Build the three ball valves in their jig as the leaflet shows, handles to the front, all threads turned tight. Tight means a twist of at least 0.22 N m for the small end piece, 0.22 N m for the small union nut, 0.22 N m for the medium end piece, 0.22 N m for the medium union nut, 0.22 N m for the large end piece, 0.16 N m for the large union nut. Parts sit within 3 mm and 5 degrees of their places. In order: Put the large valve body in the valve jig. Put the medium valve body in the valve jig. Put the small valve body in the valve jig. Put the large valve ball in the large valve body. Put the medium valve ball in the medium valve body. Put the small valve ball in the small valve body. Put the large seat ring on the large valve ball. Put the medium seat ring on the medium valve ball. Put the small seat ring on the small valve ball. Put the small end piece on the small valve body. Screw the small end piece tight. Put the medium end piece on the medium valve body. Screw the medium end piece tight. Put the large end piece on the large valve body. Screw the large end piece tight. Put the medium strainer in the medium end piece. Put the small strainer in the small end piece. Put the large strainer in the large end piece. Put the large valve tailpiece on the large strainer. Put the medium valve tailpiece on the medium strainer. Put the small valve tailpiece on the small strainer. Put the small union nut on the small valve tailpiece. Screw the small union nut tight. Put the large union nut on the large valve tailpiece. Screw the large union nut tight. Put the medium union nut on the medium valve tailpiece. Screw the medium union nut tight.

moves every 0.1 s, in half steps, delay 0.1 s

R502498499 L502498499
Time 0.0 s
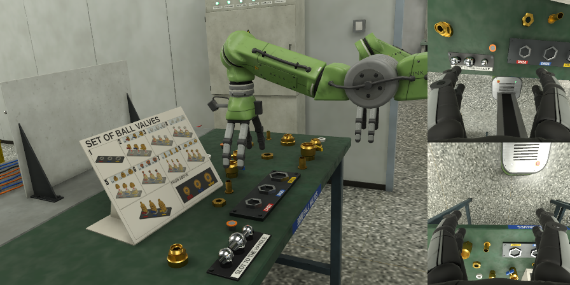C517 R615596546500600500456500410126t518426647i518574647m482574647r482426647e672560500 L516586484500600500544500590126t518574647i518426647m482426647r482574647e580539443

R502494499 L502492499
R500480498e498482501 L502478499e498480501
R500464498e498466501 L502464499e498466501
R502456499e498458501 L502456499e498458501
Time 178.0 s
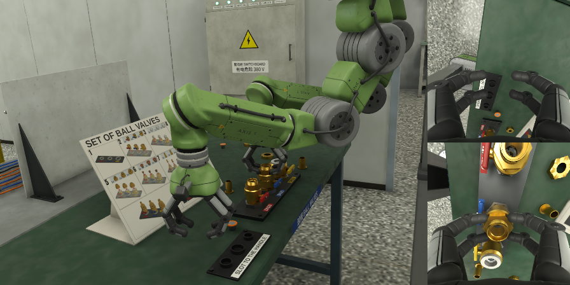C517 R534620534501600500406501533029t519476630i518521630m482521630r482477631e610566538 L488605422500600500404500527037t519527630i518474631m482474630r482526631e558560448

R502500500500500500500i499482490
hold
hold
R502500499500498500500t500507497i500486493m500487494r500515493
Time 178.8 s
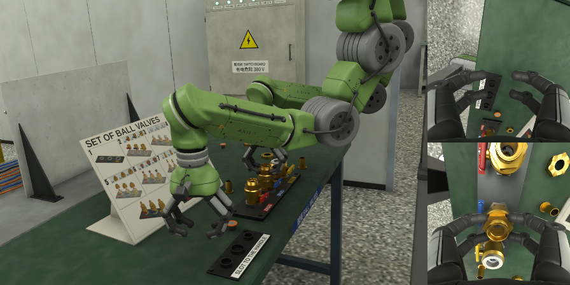C517 R534620534500600500406501534029t519476630i518521631m482521631r482476631e610566538 L488605422500600500404500527037t519527630i518474631m482474630r482526631e558560448

R504500499500448500500t500497500i500503500m500503500r500497500
R504500499500420500500t500496500i500506500m500507500r500495500
R504498499500398500500i500506500
R504498501500390500500t500499500m500504500
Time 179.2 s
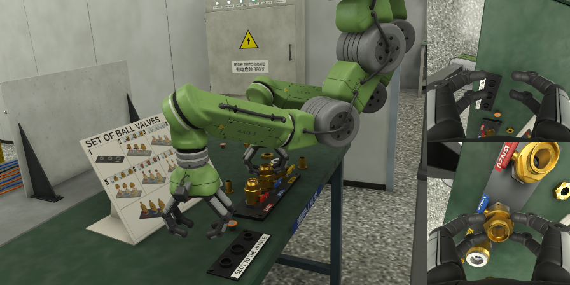C517 R534620533501600500401501490039t519472630i518527631m482526631r482472631e610566538 L488605422500600500404500527037t519527630i518474631m482474630r482526631e558560448

R502498500500388502500i500502500r500500499
R502498500500386502500i500499500e502486500
R502498500500386500500r500501500
R502498500500386500500
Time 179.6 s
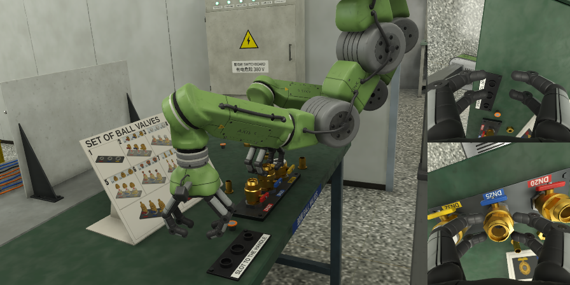C517 R534619534500600500440500420042t519472630i518529631m482528631r482471630e611564538 L488605422500600500404500527037t519527630i518474631m482474630r482526631e558559448

R504500499500386500500
R502498500500386500500
R502498500500386500500
R502498500500388500500
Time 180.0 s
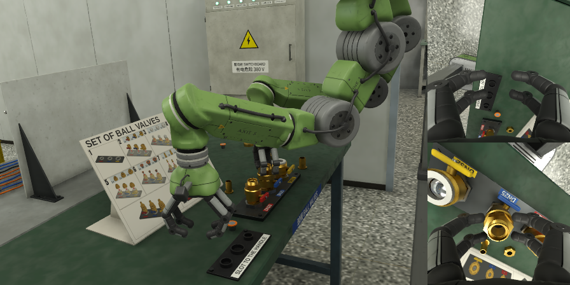C517 R534619533500600500519500402041t519472630i518528631m482528631r482472631e611562538 L488605422500600500404500527037t519527630i518474631m482474630r482526631e558559448

R502500500500388500500
R502500500500386500500
R504500501500386500500
R502498500500386500500
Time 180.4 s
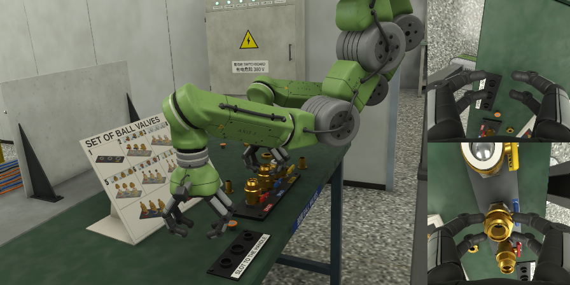C517 R534619533500600501585500448041t519472630i518528631m482528631r482472631e611560538 L488605422500600500404500527037t519527630i518474631m482474630r482526631e558559448

R502498500500386500500
R502498500498388500500
R504500501498388500500e502484500
R504500501500386502500
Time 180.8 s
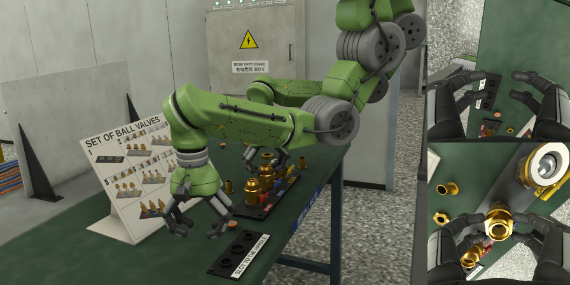C517 R534619533500600500596500528041t519472630i518528631m482528631r482472631e611558538 L488605422500600500404500527037t519527630i518474631m482474630r482526631e558559448

R502498500500386502500
R502498500500386500500
R502500500500388500500
R502500500500386500500
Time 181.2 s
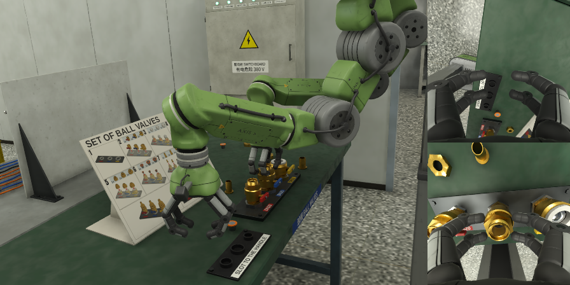C517 R534619534500600500544500590041t519472630i518528631m482528631r482472631e611555538 L488605422500600500404500527037t519527630i518474631m482474630r482526631e558559448

R502498500498394500500
R504498499498434500500
R504500501500474502500
hold
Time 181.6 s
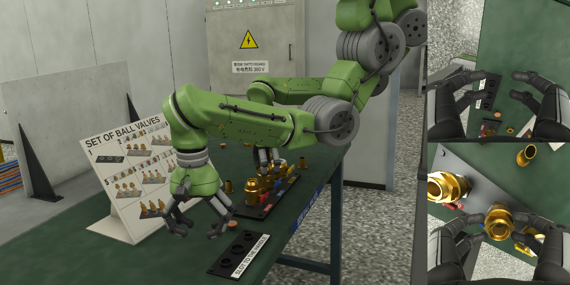C517 R534619533500600500485501599041t519472630i518528631m482528631r482472631e611554538 L488605422500600500404500527037t519527630i518474631m482474630r482526631e558559448

hold
R502498500500502500500t500503500i500497500m500497500r500503500
Rt500508500i500495500m500492500r500505500
R500498500500502500500t500510500i500495500m500490500r500505500
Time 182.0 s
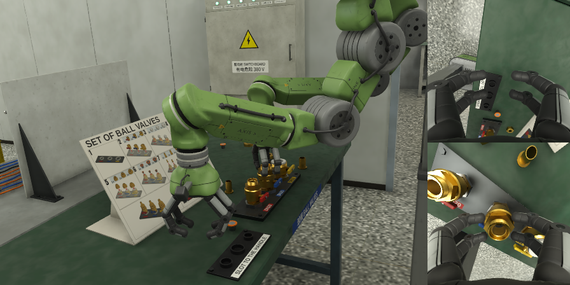C517 R534619534500600500485500599038t519473630i518527631m482527631r482473631e611554538 L488605422500600500404500527037t519527630i518474631m482474630r482526631e558559448

Rt500503500i500495500m500495500r500505500
R502498500500502500500t500496500i500495500m500500499r500505500
R502500500500508500500i500499500m500500499r500505500
R502500500500534500500t500501498i500493497m500492497r500506497
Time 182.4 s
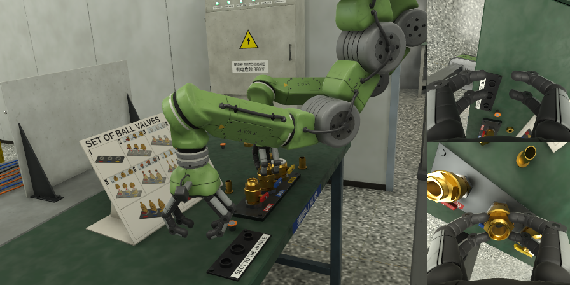C517 R534619534500600500486500599031t519476631i518523631m482523631r482478631e611554538 L488605422500600500404500527037t519527630i518474631m482474630r482526631e558559448

R502500500500562500500t500508496i500487493m500485493r500512493
R502500500500590500500t500512495i500482490m500480490r500517490
R502498499500610500500
R502498499502618500500t499509496
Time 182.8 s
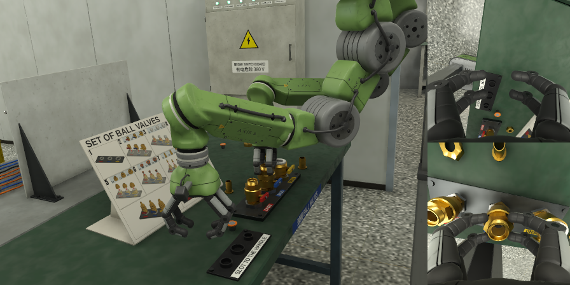C517 R534619534500600499537501593029t519477629i518522631m482522630r482478631e611555538 L488605422500600500404500527037t519527630i518474631m482474630r482526631e558559448

R502498500502620500500
R502498500500622500500
R502498500500622500500
R502498500500620500500
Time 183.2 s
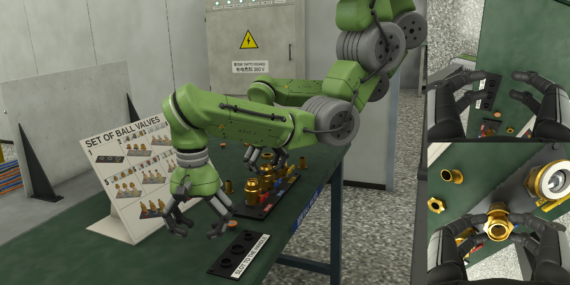C517 R534619534500600500595500531029t518477630i518522631m482522630r482478631e611557538 L488605422500600500404500527037t519527630i518474631m482474630r482526631e558559448

R500498500500620500500
R502498500500620498500
R502498500500620498500
R502498500500620500500
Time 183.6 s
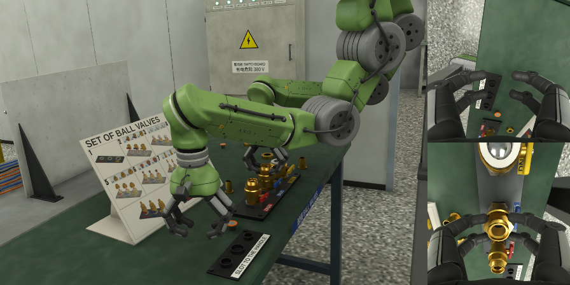C517 R534620534500600500584500446029t518477630i518522631m482522631r482478631e611560538 L488605422500600500404500527037t519527630i518474631m482474630r482526631e558559448

R502498500500620500500
R502498500500620500500
R502498500500620500500
R502498500500620500500
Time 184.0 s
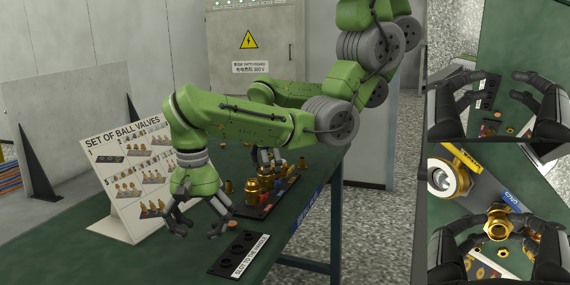C517 R534620534500600500513500401029t518476630i518522631m482522631r482478631e611562538 L488605422500600500404500527037t519527630i518474631m482474630r482526631e558559448

R502498500500620500500
R502498500500620500500
R502498500500620500500
R502498500500622500500
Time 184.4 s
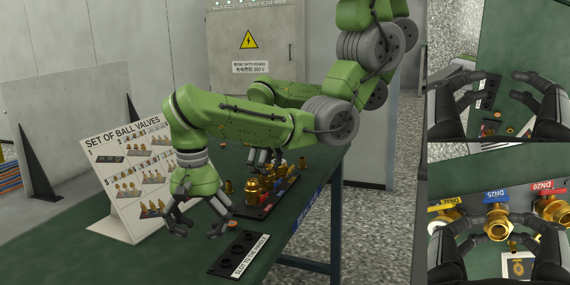C517 R534620534500600500432500427029t518476630i518522631m482522630r482478631e611564538 L488605422500600500404500527037t519527630i518474631m482474630r482526631e558559448

R502498500500622500500
R502498499500620500500
R504498499500614500500
R504498499500582500500
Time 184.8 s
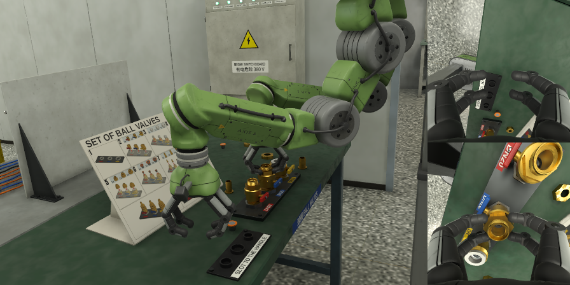C517 R534620534500600500400500506029t518476630i518522631m482522630r482478631e610565538 L488605422500600500404500527037t519527630i518474631m482474630r482526631e558559448

R502498499500548500500
R502498499500520502500
hold
R502498499500500500500
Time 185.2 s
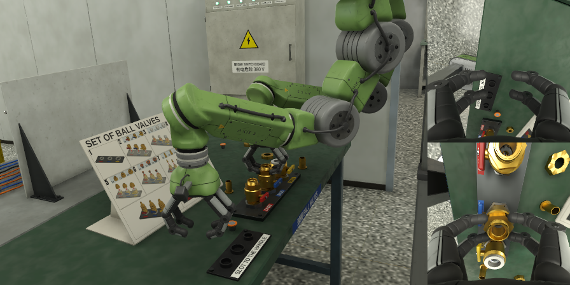C517 R534620534500600500407500537029t518476630i518522631m482522630r482478631e611566538 L488605422500600500404500527037t519527630i518474631m482474630r482526631e558559448

hold
hold
hold
R502498499500498500500t500508497i499487494m499486494r499514494
Rt500503499i500495498m500495498r500505498
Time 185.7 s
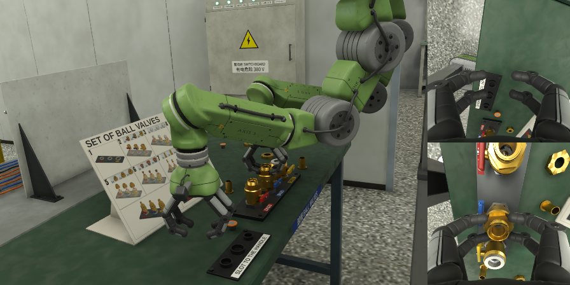C517 R534620534500600500407500537029t518476630i518522631m482522630r482478631e610566538 L488605422500600500404500527037t519527630i518474631m482474630r482526631e558559448

R502498499500496500500t500499500i500501500m500501500r500499500
R502498499500490500500t500498500
R502500500500472500500t500497500i500503500m500502500r500498500
R502500500500448500500t500497500i500503500m500503500r500497500
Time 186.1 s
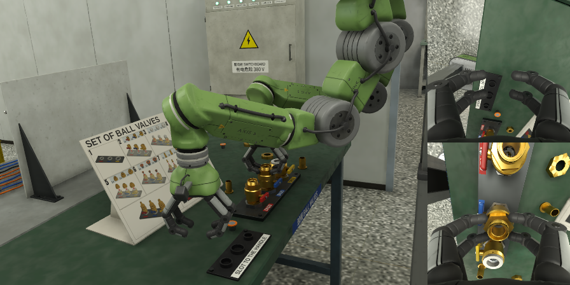C517 R534620534500600500405500532031t518475630i518523631m482523631r482477631e610566538 L488605422500600500404500527037t519527630i518474631m482474630r482526631e558559448

R502498500500420500500t500496500i500506500m500506500r500495500
R504498501500398500500t500498500m500505500r500495499
R504500501498388500500r500496499
R502500500498386500500i500501500r500498500
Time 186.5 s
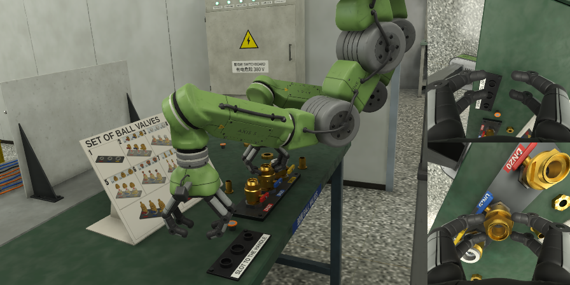C517 R534619534500600500404500471040t518472630i518528631m482528631r482471631e610565538 L488605422500600500404500527037t519527630i518474631m482474630r482526631e558559448

R502500500500388502500r500501500
R502500500500388502500
R502498500500386500500
R504498501500386500500e500484500
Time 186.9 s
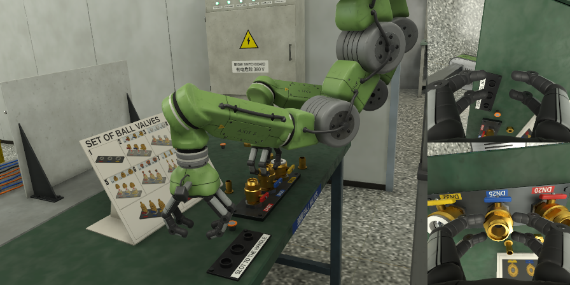C517 R534620534500600500457500410041t518472630i518529631m482529631r482471631e611564538 L488605422500600500404500527037t519527630i518474631m482474630r482526631e558559448

R502498499500386500500
R502500500500386500500
R502500500500386500500
R504498501500386500500
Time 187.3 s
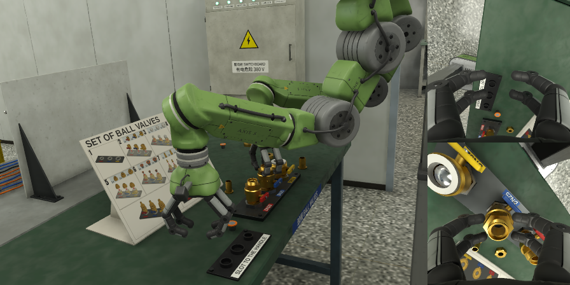C517 R534620534500600500538500408041t518472630i518529631m482529631r482472631e611561538 L488605422500600500404500527037t519527630i518474631m482474630r482526631e558559448

R504498501500388500500
R502498500500388502500
R502500500500386500500
R502500500500386500500
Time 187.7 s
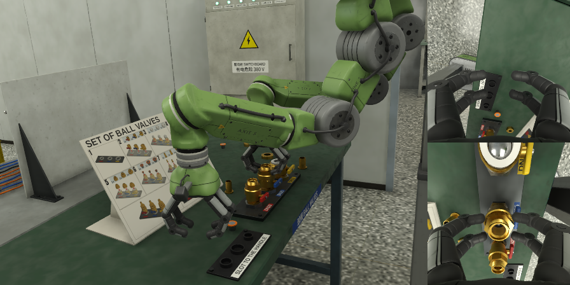C517 R534620534500600500594500465041t518472630i518529631m482529631r482472631e611559538 L488605422500600500404500527037t519527630i518474631m482474630r482526631e558559448

R502498500500386500500
R502498500500386500500
R504500499498386500500
R502500500498388500500
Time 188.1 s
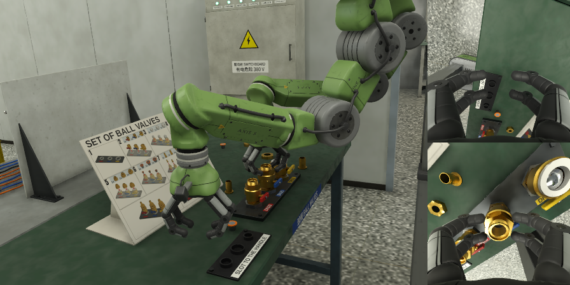C517 R534620534500600500589500547041t518472630i518529631m482529631r482472631e611558538 L488605422500600500404500527037t519527630i518474631m482474630r482526631e558559448

R502498500500388502500
R502498500500386502500
R502498500500386500500
R504500501500394500500e500482500
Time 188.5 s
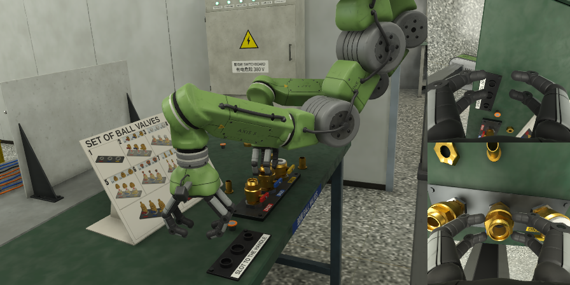C517 R534619533500600500526500597041t518472630i518529631m482529631r482472631e611556538 L488605422500600500404500527037t519527630i518474631m482474630r482526631e558559448

R502500500500432500500
hold
R502498500
hold
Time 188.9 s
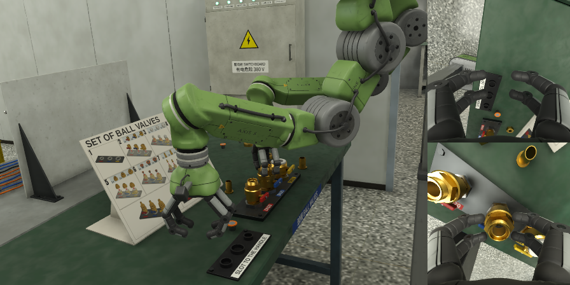C517 R534620534500600500486500599041t518472630i518529631m482529631r482472631e611553538 L488605422500600500404500527037t519527630i518474631m482474630r482526631e558559448

Rt500503501i500497500m500497500r500503500
Rt500508501i500491500m500491500r500508500
Rt500501500i500498499m500498499r500502499
Rt500504498i500492497m500493497r500507497
R502498500500502502500t500497500i500499500m500499500r500503500
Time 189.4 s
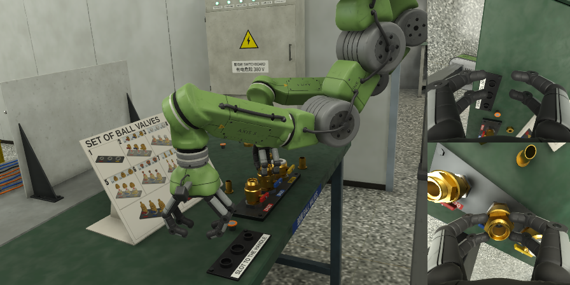C517 R534620534500600500486500599032t518476631i518524631m482524631r482476630e611553538 L488605422500600500404500527037t519527630i518474631m482474630r482526631e558559448

Ri500500501m500500501r500504501
R502498500500508500500t501500500i500497499m500497499r500502500
R502500500500532500500t500506497i500490495m500490495r500509496
R502500500500562500500t500511495i500483492m500483492r500515492
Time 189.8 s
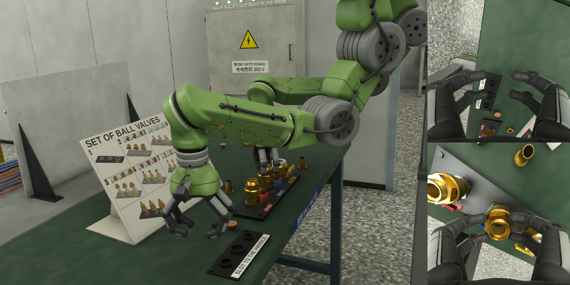C517 R534619534500600500491500600031t519475630i518522630m482523630r482478630e611553538 L488605422500600500404500527037t519527630i518474631m482474630r482526631e558559448

R502500500500592500500t500508496i500485493m500485493r500514493
R502500500500610500500t500509496i500484492m500484492r500516492
R502500499500618500500i500483492m500483492
R502500500500620500500
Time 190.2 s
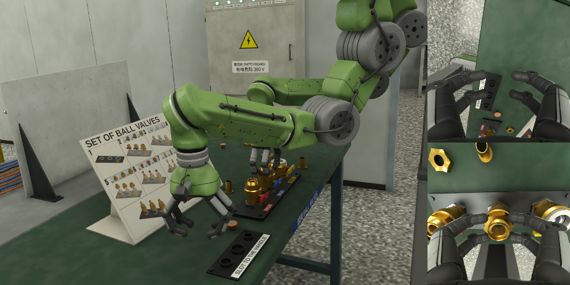C517 R534620534500600500557500582029t518477630i518522630m482522630r482478630e611555538 L488605422500600500404500527037t519527630i518474631m482474630r482526631e558559448

R502500500500622500500
R502500500502620500500
R502500500502620500500
R502500500500620500500
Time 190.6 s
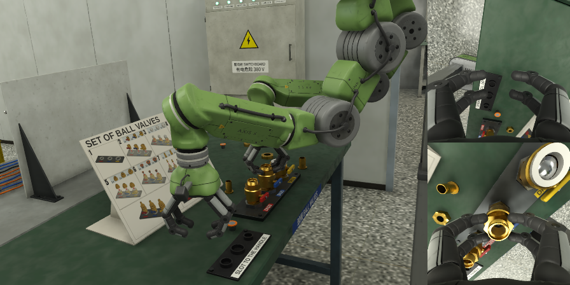C517 R534620534499600500600500509029t518477630i518522630m482522630r482478630e611558538 L488605422500600500404500527037t519527630i518474631m482474630r482526631e558559448

R502500500498620500500
R502500500500620500500
R502500500500622500500
R502500500500620500500
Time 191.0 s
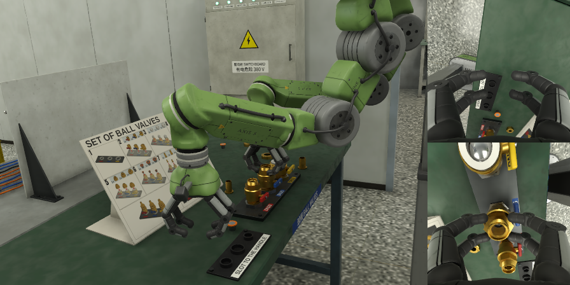C517 R534620534500600500570501429029t518476630i518522630m482522630r482478630e611560538 L488605422500600500404500527037t519527630i518474631m482474630r482526631e558559448

R502500500500620500500
R504500501500620500500
R504500501500620500500
R504500501500622500500
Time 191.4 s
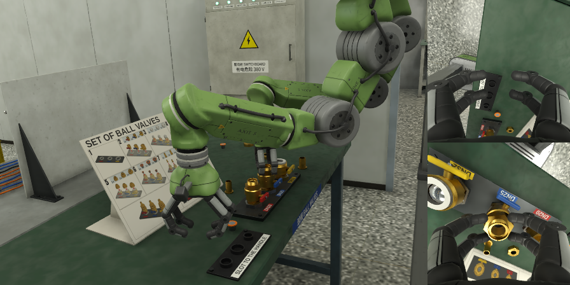C517 R534620534500600500490500401029t518476630i518522630m482522630r482478630e611562538 L488605422500600500404500527037t519527630i518474631m482474630r482526631e558559448

R504500501500620500500
R504500501500620500500
R504500501500620500500
R504500499500620500500
